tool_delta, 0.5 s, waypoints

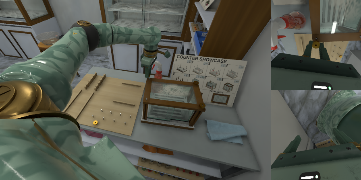R 158 875 -284, 1 100 1, -91 1 42, 110. L 72 427 558, -1 100 1, -43 0 -90, 24. Base. Camera 1516, 0 71 71, 100 0 0

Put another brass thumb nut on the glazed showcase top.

R500500500 L510499509499501499492 B500500500
